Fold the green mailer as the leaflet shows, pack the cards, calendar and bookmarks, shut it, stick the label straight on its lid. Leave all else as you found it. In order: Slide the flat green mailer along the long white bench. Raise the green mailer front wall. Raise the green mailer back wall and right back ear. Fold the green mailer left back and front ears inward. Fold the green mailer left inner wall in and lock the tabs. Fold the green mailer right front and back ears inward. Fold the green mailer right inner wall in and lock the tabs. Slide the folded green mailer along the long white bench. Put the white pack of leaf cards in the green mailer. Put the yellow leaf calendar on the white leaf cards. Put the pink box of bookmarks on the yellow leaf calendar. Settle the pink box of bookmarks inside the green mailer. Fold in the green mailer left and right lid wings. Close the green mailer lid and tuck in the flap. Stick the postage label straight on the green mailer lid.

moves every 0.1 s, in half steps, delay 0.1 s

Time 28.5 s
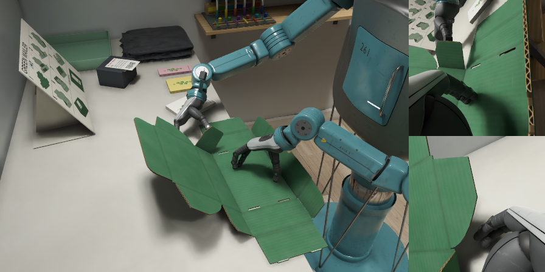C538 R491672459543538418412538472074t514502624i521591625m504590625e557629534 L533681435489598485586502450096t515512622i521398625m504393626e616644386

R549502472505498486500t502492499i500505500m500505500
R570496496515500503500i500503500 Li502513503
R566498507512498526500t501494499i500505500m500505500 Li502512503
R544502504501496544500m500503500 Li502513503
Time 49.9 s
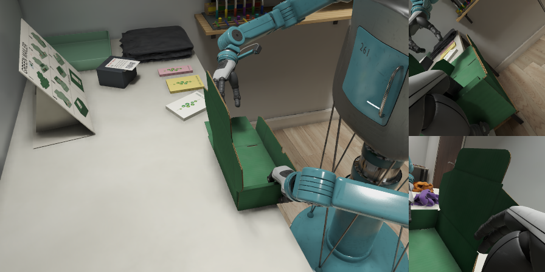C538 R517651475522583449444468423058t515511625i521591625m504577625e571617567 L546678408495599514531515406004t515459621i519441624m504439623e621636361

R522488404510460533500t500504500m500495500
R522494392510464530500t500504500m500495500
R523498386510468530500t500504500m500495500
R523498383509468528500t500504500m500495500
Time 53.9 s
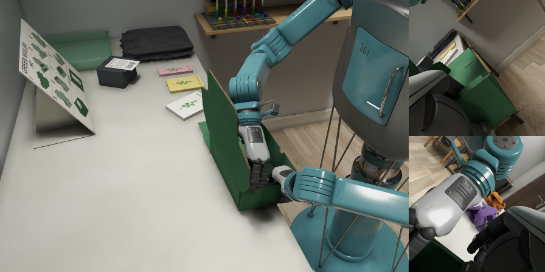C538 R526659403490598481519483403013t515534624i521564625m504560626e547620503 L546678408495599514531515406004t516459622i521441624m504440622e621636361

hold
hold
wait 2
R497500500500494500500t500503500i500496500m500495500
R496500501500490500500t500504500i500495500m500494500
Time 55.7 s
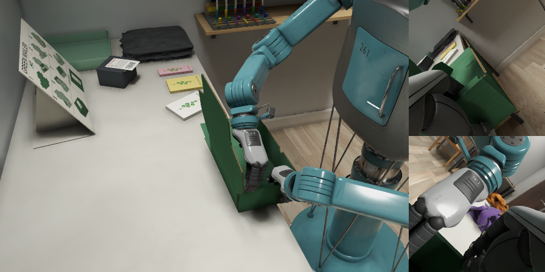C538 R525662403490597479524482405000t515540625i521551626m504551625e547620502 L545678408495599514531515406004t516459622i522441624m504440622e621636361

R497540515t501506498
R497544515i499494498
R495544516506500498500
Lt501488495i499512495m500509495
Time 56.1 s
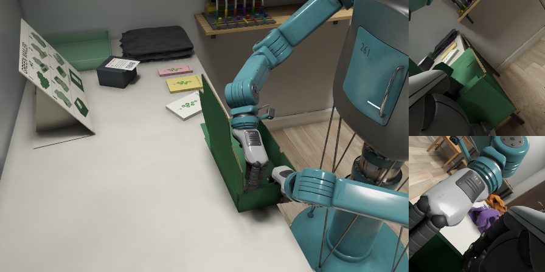C538 R525662403490597477524480405000t514540624i521550625m504551624e548621503 L545678408494599515531516406004t516459622i522441624m504440622e621636361

Lt500496499i499504499m500503499
Lt500501500i500499500m500499500
Lt500501500i500499500m500499500
Lt500502500i500499500m500499500
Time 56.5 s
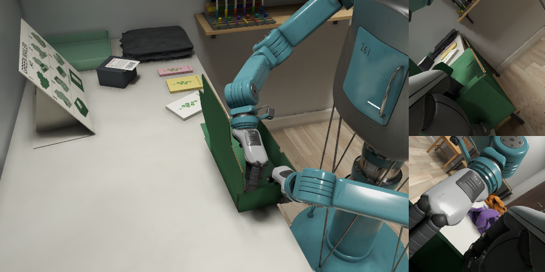C538 R525662403490597476524479405000t514540624i521550625m504551624e548621503 L546679408495599515531516406006t515460622i522440625m504439622e621636361

Li500499500m500499500
Lt501502500
hold
Li500500499m500500499
hold
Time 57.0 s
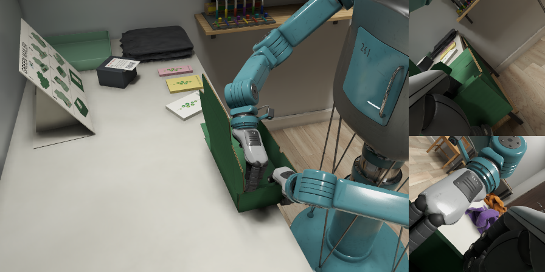C538 R525662403490597476524479405000t514540624i521550625m504551624e548621503 L546679408495599515531516406011t516463622i522437625m504436622e621636361

hold
hold
Lm501501500
Li501501500
hold
L496500501i500502500
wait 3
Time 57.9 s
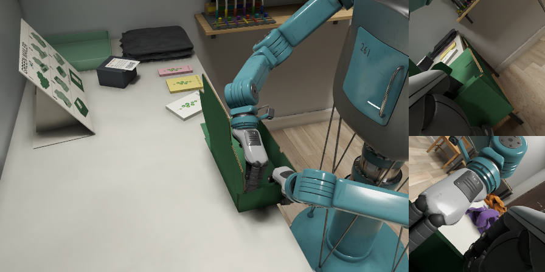C538 R525662403490597476524479405000t514540624i521550625m504551624e548621503 L546679408495599515531516406011t516463622i522438624m505436622e621636361

L491476502488496497500t500501500i500499500m499499500
L488450507474494492500
L486434508468494494500
L491432507469496499500t499506501i499498500m500498501
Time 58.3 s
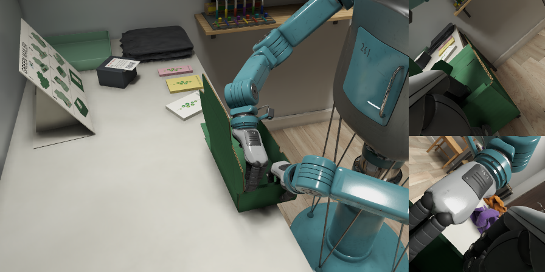C538 R525662403490597476524479405000t514540624i521550625m504551624e548621503 L545674408497600506533506406012t516463622i522438624m504436622e618635360

L495434506472498504500m500500501
L498444504478500504500t500505501m500502501
L498468501487500503500t500504501i500498501m500501502
L497490500t500503501m500499502
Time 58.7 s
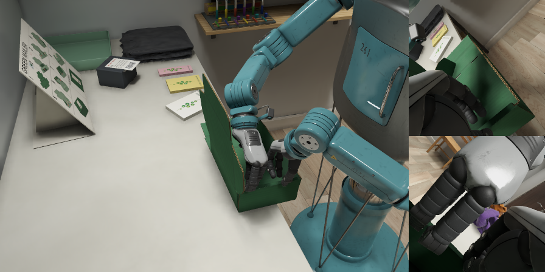C538 R525662404490597476524479405000t514540624i521550625m504551624e548621503 L544660409495599485535488407018t515469623i521436624m504435623e610631359

Lt500503501i500498501
Lt500499501i500502500m500501501
Lt500496501i500505500m500504501
Lt500495500i500506500m500505500
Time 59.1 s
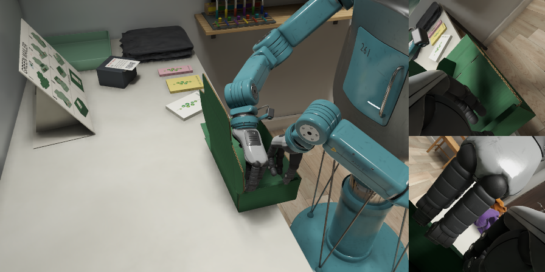C538 R525662403490597476524479405000t514540624i521550625m504551624e548621503 L544659409495598483535486408021t515471624i521435625m504435625e609631359

Lt500494500i500505500m500506500
Lt500494500i500506500m500506500
Li500506500m500505500
Lt500495500i500506500m500506500
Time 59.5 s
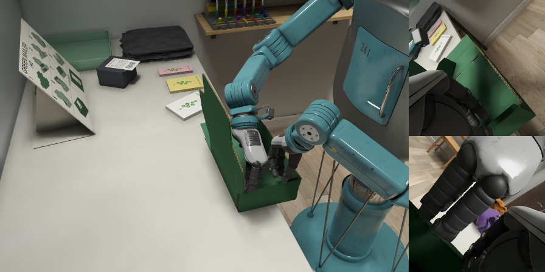C538 R525662403490597476524479405000t514540624i521550625m504551624e548621503 L544659409495598483535486408007t515464625i521442626m504442626e609631359

Lt500495500i500506500m500506500
L497504500t500494500i500505500
L497514500t500495499i499504499m500502499
L497526500t501485494i498511495m500506497
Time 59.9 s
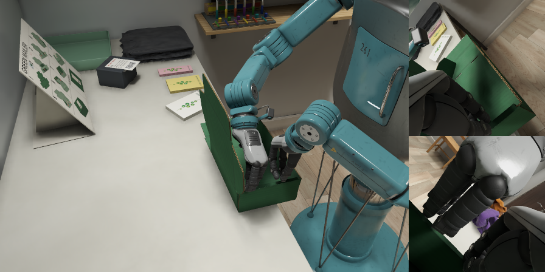C538 R525662403490597476524479405000t514540624i521550625m504551624e548621503 L544659409495598483535486408000t515459625i522447626m504449626e609631359

L498530497t502479491i498515493m500508496
L499526496i499514494m500507497
L500528490t502490496i500507497m500502499
L500534487t502498499i501501500m501499501
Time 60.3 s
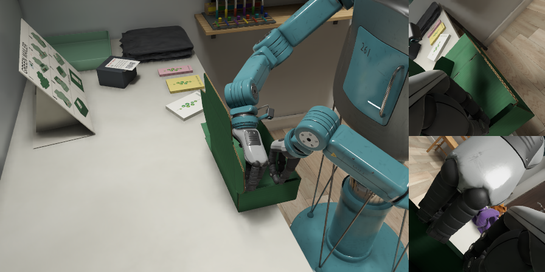C538 R525662404490597476524479405000t514540624i521549625m504550624e548621503 L544662409494599484535487407000t513457624i521451625m503452624e610631359

L502534486t501498499
Lt502494498i500502500
Rm501497500 Lt502492497
hold
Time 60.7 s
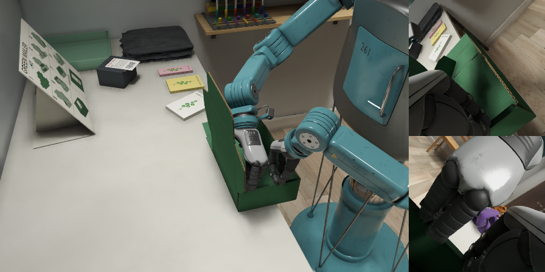C538 R525662404490597476524479405000t514540624i521549625m503551624e548621503 L544662410494599485536488407000t514460624i521453624m504452624e611631359

R497540512 L503532488m500499500
R499530508 L503520490496506495500t502491498i500501499
R500518503 L502508493498510497500
R502504499 L501496494
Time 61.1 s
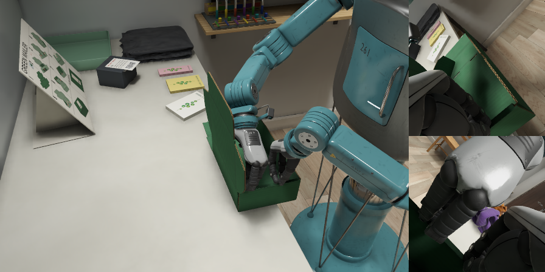C538 R525662404490597477524480405000t514540624i521549625m504550624e548621503 L544662409494599484533487407000t514459624i521452625m504451624e610631359

R502488496t501507498i500496498 L500488497m500501500
R502468496t502508498i500495498 L500488500t501499499i500499500m500496500
R501452502i500497498 Lt501510501i500490501m500491501
R500452530498504497500t501497500i500509502m499511502 Lt501517500i501484500m500480502
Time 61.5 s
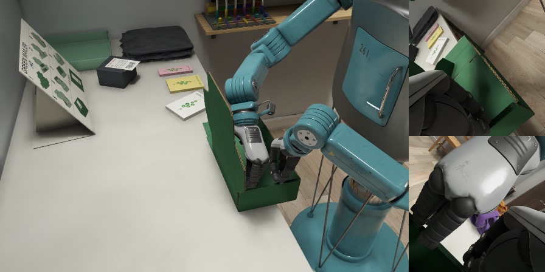C538 R525658403491597480524482404000t514540624i521548625m504549625e546619502 L544660409494599484531486406000t514458624i522448625m504449625e609631358

R499458564495508494500t501475502i501530504m499526504 Lt501516500i500484500m500484500
R501472606491508489500t501461501i502543502m500544501 Lm500490500
R502484633488510484500t500463499i500542499 Li499495500m500497499
R496496642487518477500t500477498i499524497e533510644
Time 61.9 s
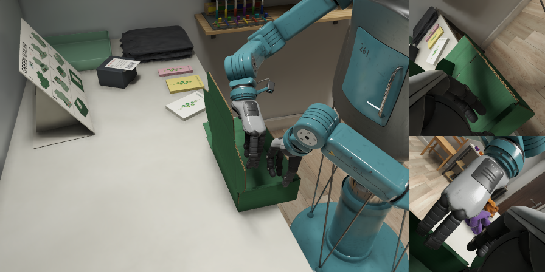C538 R526650419495597476518477404051t515513627i522577629m504581628e545620516 L544660409494599484531487406027t515474624i522432626m504432625e609630358

R489502640487528470500i499515496m500509498 L500506500
R486504632487534467500i500510497 L502538499506500495500
R487506627487536467500i500509497 L503570500513500490500e524520514
R486506622489536466500i500507498 L504582499515500491500
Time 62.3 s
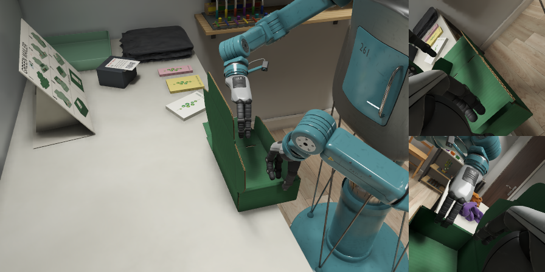C538 R524649448508594466492466406082t515498625i521593628m504596625e554621545 L544665409497599487531489406029t516475624i521431626m504431625e610631359

R486508619490536467500i500505498 L503574500514498492500t500503500i500497500m500497500
R486510612490538467500i500504498 L501548502t500509500i500492500m500491500
R486514599488538469500i500504498 L498520504t500511500i500489500m500489500
R486522574490540470500i500504498 L488504501500500500500
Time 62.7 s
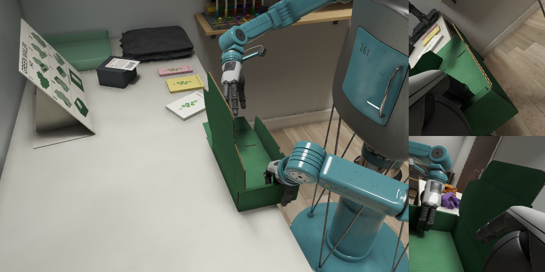C538 R521651472519587454458465416083t515498624i521595627m504596625e567616565 L545678410502600495531494405039t515480624i521426626m504426625e614634362

R485530549491542472500i501504498 L480502500
R486534534491542472500i501504498 L474502500
R486534528492542473500i501504498 L474502500
R487534525492542473500i500504498e515488516 L476502498
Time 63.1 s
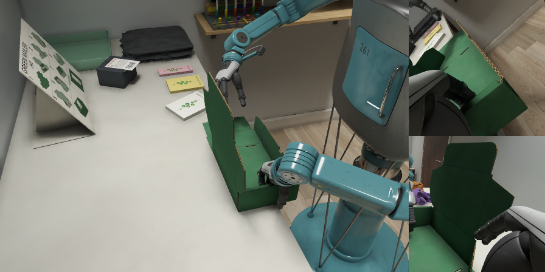C538 R518656482521579442429472436083t515498625i521595627m504596625e575613573 L541678410502600495531495405051t515486624i521420626m504420625e611634363

R487534523492542473500i500504498 L476502498
R487536523490542475500i500504498 L474502500
R488536524490542475500i500504498 L476502498
R488534524492542473500i500504498 L486510501
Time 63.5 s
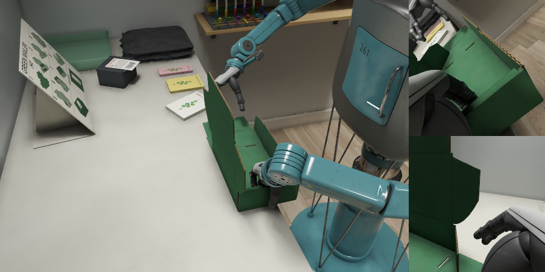C538 R515663486516571431408485463083t515498625i521595627m504596625e578611576 L535678409502600495531495405051t515486624i521420626m504420625e606633365

R494532525492542473500i500504498e526514500 L494518505
R523530530493540481500i500504498e572534502 L498522504
R556530540495536486500i500504498e609538504 L502528499
R574524524495528494500i500504498e629546491 L502530496
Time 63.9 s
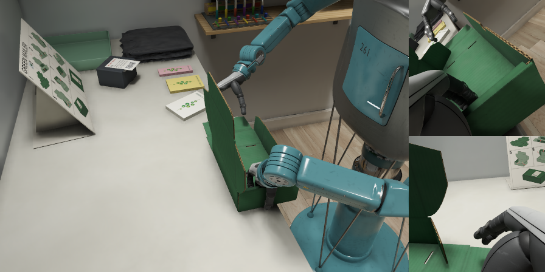C538 R517669492506565424400499491083t515498625i521595627m504596625e585613577 L534680410501600496531496405049t515486624i522423625m504421625e605633366

R582522495499522498500i500504498e640558465 Li499495501m500498501
R561518461501514502500i501504498 L504528495i499493501m500497501
R525512435i501504498 Li499492501m499496501
R502508443i501504498 Li499491502m499495502
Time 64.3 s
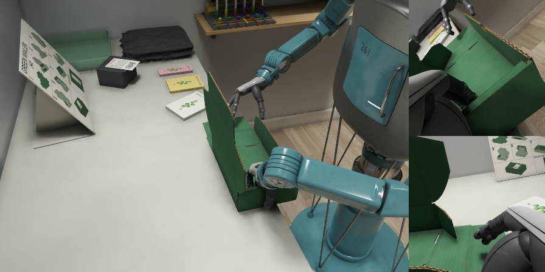C538 R531673489496564423400500505083t515498625i521595627m504596625e611624571 L534680411500600498531498405048t515486624i522424624m504422624e605633367

R496504472i500504498 Li498490502
R498502494i500504498 Lm500495502
Ri500504498 Li498489501m500494501
Ri500504498 Li499488501m500494502
Ri500504498 Li499487501
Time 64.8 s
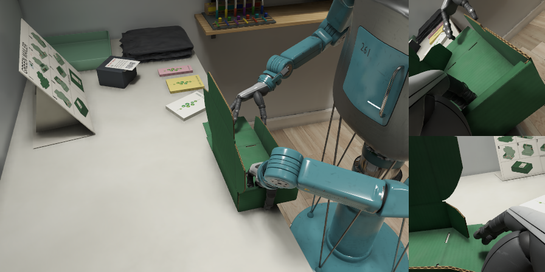C538 R531674484496564423400500505083t515498625i521595627m504596625e613630564 L534680410501600498531498405049t515486624i521424625m504421625e605633366

Ri500504498 Li498487501
R494502499i500504498 Li498486500
Ri500504498 Li498485500m500494501
Ri500504498
Ri500504498 Li499486500
Ri500504498
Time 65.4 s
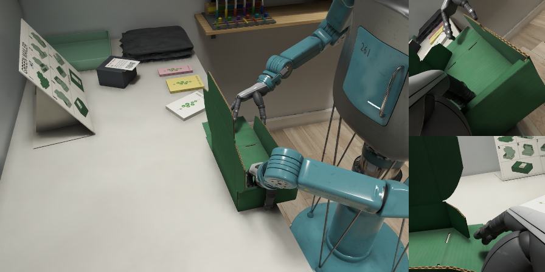C538 R531674483496564423400500505083t515498625i521595627m504596625e612630564 L533680410500600498531498405053t515486624i520417625m504419625e605633366

Ri501504498 Li500495500
Ri501504498 Li501498501m500498502
R486500498i501504498 Li501500501
R454496493i500504498 Li501501501m500499502
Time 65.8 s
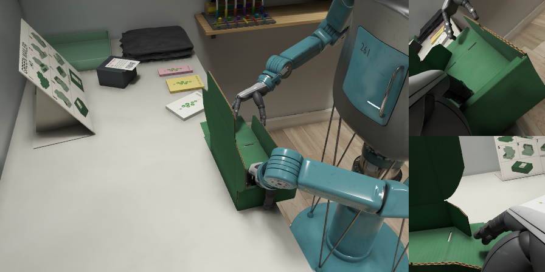C538 R531674483496564423400500505083t515498625i521595627m504596625e612630564 L533680410499600499532499405057t515486624i520412626m504417625e605633366

R429494484i500504498 Li502502500
R431496470i500504498 Li502504500m500499501
R453498456502494499500t500495500i500507498m500506500 Li502505500m499499501
R485502438506474501500t501490498i500511497m500510500 Li502505500m499499501
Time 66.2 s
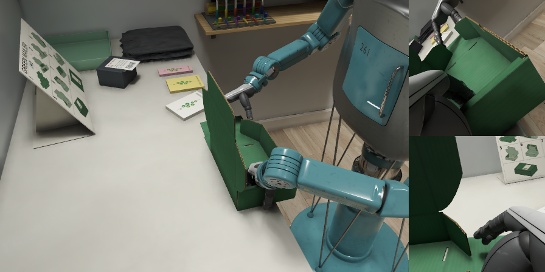C538 R519673479497564423400500504085t515495624i521595627m504596625e602634561 L533680411499600499532499405055t515486624i520414625m505419625e605633367

R506504427506458501500t501490497 Li502506500
R514506423506458501500t502492498 Li502507500
R515504425503468500500t503495498i500503499 Li502508500
R520502424 Li502508501m499498502
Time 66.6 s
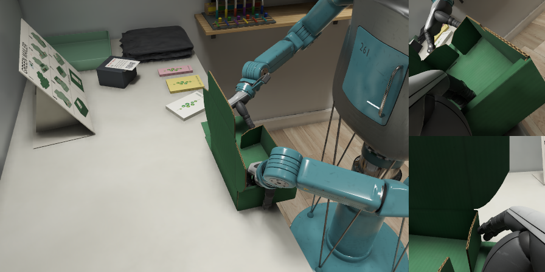C538 R520673465516567428402499478096t513485622i519606624m504606625e585632559 L533680411499600498532499405053t515486624i521416625m504421625e605633367

R521502426499494498500t504500499i503500500 Li502507501m499496502
R515500441t504501500
R508500458t503502501 Li501506500m499495501
R504500482t503503502i500502500m501502500
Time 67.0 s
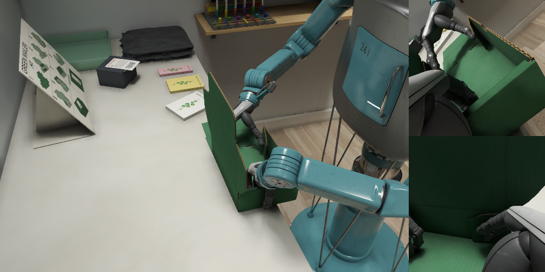C538 R524673452520567428404500473096t517486621i522604625m503604626e583637550 L533680411499600499532499405051t515486624i521419626m504422625e605633367

R495500506t501504501 Li501506500m499494501
R488502537t500505501m501504499
R481502560t499505501
R477502578t500504501 Li501507500m500494501
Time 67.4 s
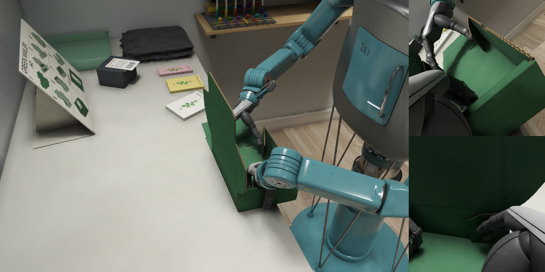C538 R523673455520567428404500473096t518492623i522606624m505606626e583636551 L533680411499600499532499405051t515486624i521419625m504421625e605633367

R481498590497504500500t498510503i499491502m500497500
R505494598493512498500t498509501i499486501m500490500
R531492602488522497500t497506500i500485501m500487500 Li500507500m500494501
R548492607482526496500t499506499i500490500m500487500
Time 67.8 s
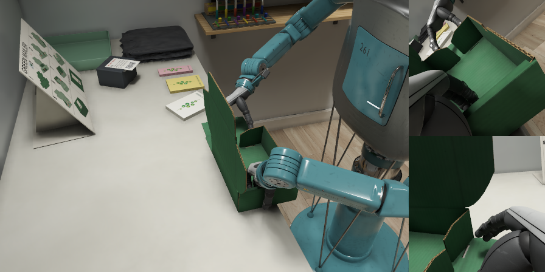C538 R522672475516564425402500479082t516501625i521595626m505601625e584626566 L533680411500600499532499405052t515486624i522419625m504420625e605633367

R554496610479526499500t499501499m500494500
R562504609479524499500t500503500m500495501
R566514605479520499500t500507500i500495500m500497500 Li500508500
R567524603479518499500t500501500i500500499m499499500
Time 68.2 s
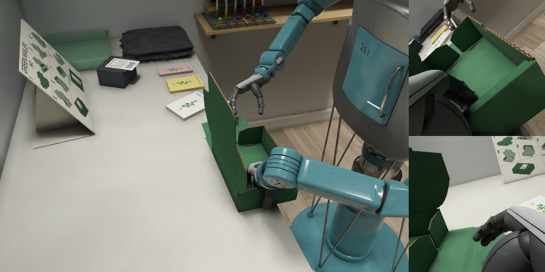C538 R533672498501553415400499498071t515504625i521588626m505591625e595609582 L533680411499600499532499405052t515486624i521419625m504419625e605633367

R560544590480516500500t500502500i500499500m499499500
R538580559487512500500t500498500i500503500m500498500
R512600519493504498500m500498500
R483578475i500501500 Lm500495502
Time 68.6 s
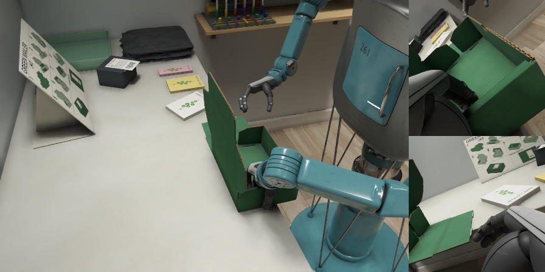C538 R543683514492543410400499508067t515507625i521588625m504589625e597604585 L533680411499600499532499405052t515486624i521419625m504419625e605633367

R465544449 Li500508500
R466516446
R474502460
R487498480
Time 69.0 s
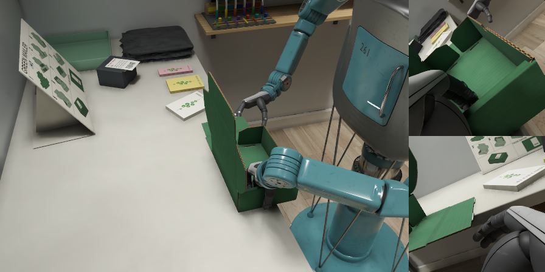C538 R537691504493542409400500508067t515506625i521588625m504588625e596617577 L533680411499600499532499405052t515487624i521419625m504419625e605633367

Li500508500
hold
Li500509500m500496502
Lt499500501
R497500500
R499480496500502500500 Lm500496501
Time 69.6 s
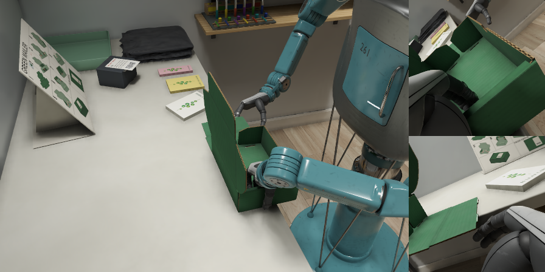C538 R536691503493542410400500508067t515506625i521588625m504588625e596618576 L533680411499600499532499405052t515487624i521420626m504420626e605633367

R501454492
R501432492506496501500
R496418495514488502500 Lt501499499
R493408488524476502500
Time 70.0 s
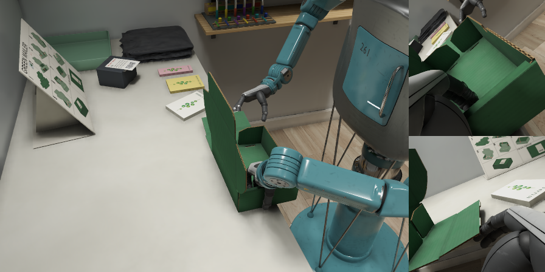C538 R536680502494545411400500506067t515506625i521588625m504588625e598613580 L533680411499600499532499405052t515487625i521420626m504420626e605633367

R493402475534466501500 Li499508499
R495402458540458502500
R499408443542454503500e469470509
R496426442539452508500e444484496 Lm501495501
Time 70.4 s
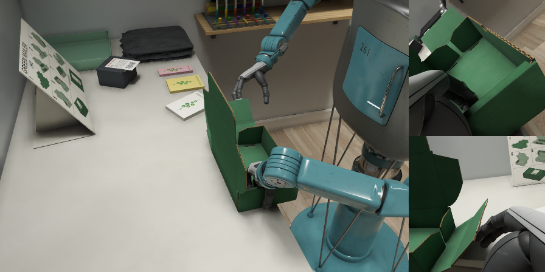C538 R537661497515566426402500480067t515506625i521588625m504588625e595599586 L533680411499600499532499405052t515487624i521420625m504420625e605633367

R492448451533448510500e439510484
R493460455527442509500i501501500e447546468
R496466442526436510500e445590439 Lm501496501
R494472424530428512500e420616397 Li500508500
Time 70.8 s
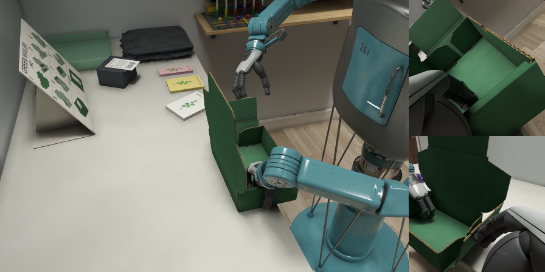C538 R537651487533582454417502444067t515506625i521588625m504588625e584602583 L533680411499600499532499405053t515487624i521420625m504418625e605634367

R494486416519424518500e418604381 Lt500499501
R492512428492426526500e450570410 Lm500499502
R491536446474438528500e486546443
R489544460468454524500 Lm500500501
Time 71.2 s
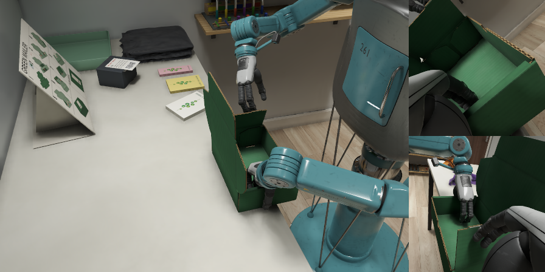C538 R536650472537590476457494410067t515506625i521588625m504588625e570622562 L533680411499600499532499405053t515487625i521420625m505417625e605634367

R489546466469462522500i500499500
R488548469471464525500t500505500i499496500m500498500 Li501507500
R486548473482460532500t500513500i499491500m500496500 Lm500500501
R485546474499454538500t501523498i499485499m500494500 Lt500498499m499501501
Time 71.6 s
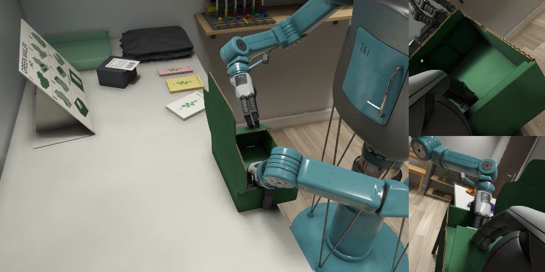C538 R534659465530589466487468406062t515508625i521585625m504585625e571629554 L533680411499600499532499405053t515487625i521420625m505418625e605634367

R486542478515458539500t501522497i500485499m500492500
R492538486523474536500t500495500i500502500m500499501
R498534491522490528500t499496501i500502501 Li501506500m499502501
R501532494518500524500t498492501i500507501m500499501
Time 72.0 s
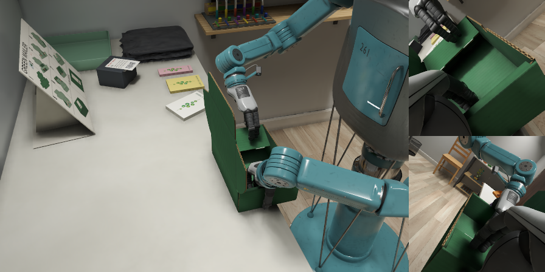C538 R531667462512597480518478404043t516520624i521575625m504579625e565630547 L533680411499600499532499405053t515487624i521421625m505418625e605634367

R498530497521502517500t499503500i500496500m500498500 Lm499502501
R492528493526502510500t500508499i500493499m500497500 Lm499503501
R488522494525502506500
R490520500515500503500t501506499i500494499m500498499
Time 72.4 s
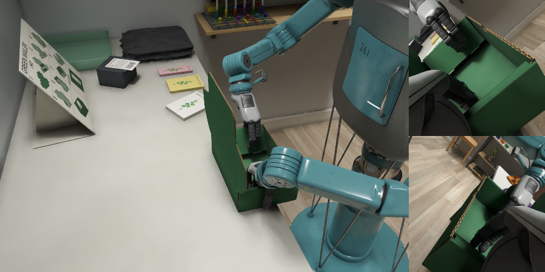C538 R530673461501600496520496402041t515520624i521574625m504578625e564630544 L533680411499600499532499405053t515487624i521421626m505418626e605634367

R495520504507500502500t500505499m500498499 Li501505499
R498520504507500502500i500496500 Lm498504500
R498518504508500501500t500503500m500498500
R496514505510500500500t500503500i500496500 Lt501497500i501503500m499504501
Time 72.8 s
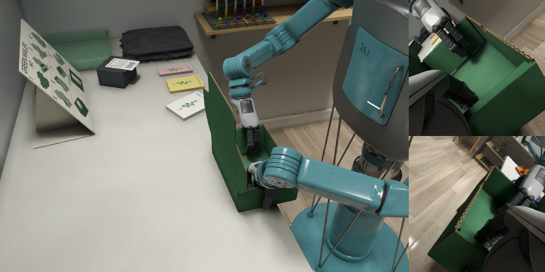C538 R530677462499600502520503402034t515524624i521570625m504576624e562630542 L533680411499600499531499405052t515487624i521422625m504418625e605634367

R496512505508500501500t500504500m500498501 Li501502500
R496510505507500502500i500496499m500498500 Lt501497501i500501501m499505501
R496510505506500501500t500503499i500495499m500497500 Li500501501
R496510508 Li500500501
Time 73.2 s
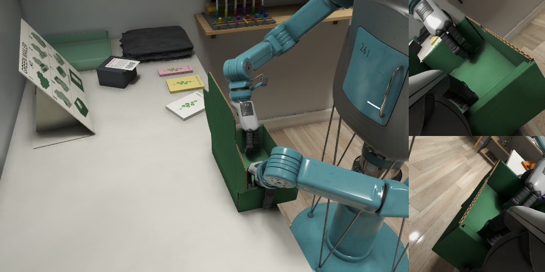C538 R529678463498600507520508402029t516528624i521570625m505574625e562630541 L533680411499600499531499405052t515487624i521422625m504418625e605634367

R496512511 Lm500506501
R497512512500500500500t500502500 Lt501498500
R497512512497502500500i499493499 Li500500501m501506501
R497512512496502498500t500502500 Li500499500
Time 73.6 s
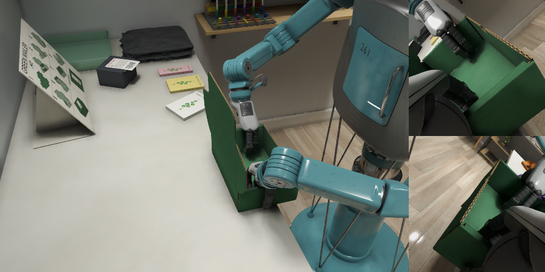C538 R529678464498600506520507402028t516529623i521571625m505573625e562630542 L533680411499600499531499405051t515486625i522422625m503418625e605634367

R496510511493500498500 Lt501499499m501506500
R496510511488500497500t500503499i500492499 Li500498500m501507500
R495510514485500497500t500504499i500491499m500497499 Li499498500
R494508512484500495500
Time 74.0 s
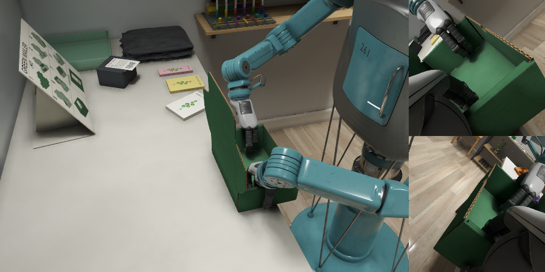C538 R529679464500600498519498402027t516531623i521571625m504574625e564630544 L533680411499600499531499405051t515487624i522422625m504419625e605634367

R496506511485500497500t500504499i500489498m500496499 Li499497501
R497504510486500498500i500488497
R496504508489500499500t501504499i499487497m500495499 Li499496500m501507500
Rt501505499i499486497 Lt500499500i499496500
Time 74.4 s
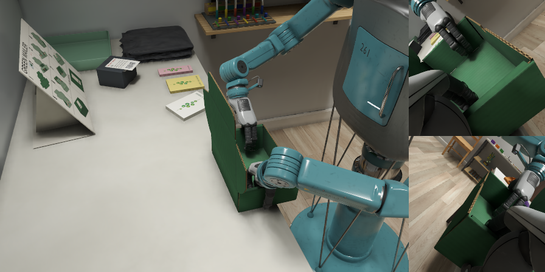C538 R529679464503599486519486403024t515533622i521571625m504573625e567631547 L533680411499600499531499405050t516486624i521421625m504421625e605634367

Rt501506499 Li499496500
Rt501507498i500486496 Li499496501m500503501
Rt501508497i500485496m500495498
R497504502507500499500i500484496m500494498 Li499495501m500502501
